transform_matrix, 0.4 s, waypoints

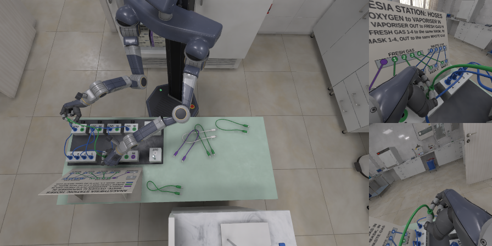R 680 -193 1021, 82 16 -55, 19 -98 0, 3, tips 18 33 107, 19 57 109, 6 45 63, -10 43 56, -22 41 51. L 737 -12 826, 12 -69 -72, -98 -19 3, 3, tips 20 -33 107, 18 -57 108, 6 -45 63, -10 -43 56, -22 -41 51. Base. Camera 719 462 1963, -33 -14 -93, -49 87 4
right matrix: 0.536 0.190 0.822 0.680 0.106 -0.982 0.158 -0.193 0.837 0.003 -0.547 1.021; gripper: 0.003; thumb: 0.018 0.033 0.107; index: 0.019 0.057 0.109; middle: 0.006 0.045 0.063; ring: -0.010 0.043 0.056; little: -0.022 0.041 0.051
left matrix: 0.155 -0.981 0.116 0.737 -0.701 -0.192 -0.686 -0.012 0.696 0.025 -0.718 0.826; gripper: 0.003; thumb: 0.020 -0.033 0.107; index: 0.018 -0.057 0.108; middle: 0.006 -0.045 0.063; ring: -0.010 -0.043 0.056; little: -0.022 -0.041 0.051
base: 0.000 0.000 0.000

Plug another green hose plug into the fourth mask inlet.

right matrix: 0.537 0.190 0.822 0.680 0.106 -0.982 0.158 -0.193 0.837 0.002 -0.547 1.021; gripper: 0.000; thumb: 0.019 0.049 0.099; index: 0.022 0.038 0.095; middle: 0.006 0.045 0.062; ring: -0.011 0.043 0.056; little: -0.021 0.040 0.052
left matrix: 0.157 -0.981 0.111 0.736 -0.705 -0.190 -0.683 -0.011 0.692 0.029 -0.722 0.833; gripper: 0.000; thumb: 0.020 -0.051 0.096; index: 0.022 -0.041 0.097; middle: 0.007 -0.045 0.063; ring: -0.010 -0.043 0.055; little: -0.021 -0.041 0.051
